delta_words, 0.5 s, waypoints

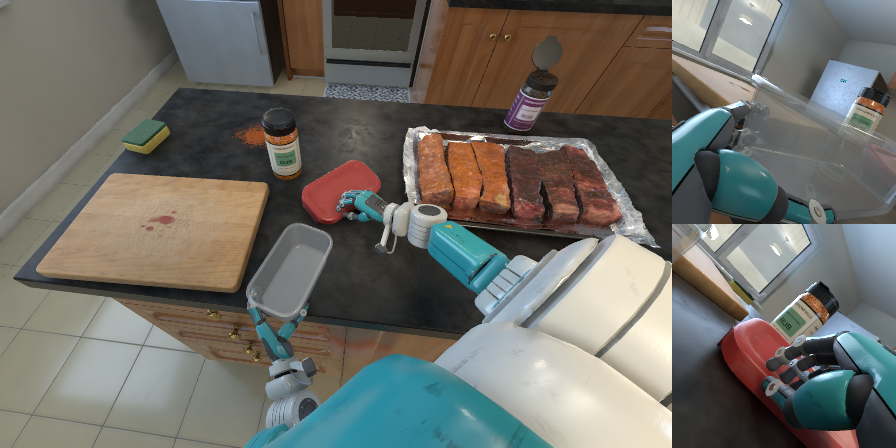R 21 452 366, -57 77 29, -58 -62 53, 5, tips 13 32 79, 18 46 82, 3 47 82, -8 46 80, -18 42 72. L -81 451 185, 32 4 95, 91 25 -32, 63, tips 10 1 82, 13 -84 72, 3 -80 77, -8 -77 77, -17 -69 67. Head -38 53. Camera 472, 0 80 60, 100 0 0

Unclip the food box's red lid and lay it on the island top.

R up 1 tipaway 0 open 25t497479503i496505500m500504501r500505500l500511500 L right 0 tipright 1t500509497i500498498m500492493r500489491l499492494
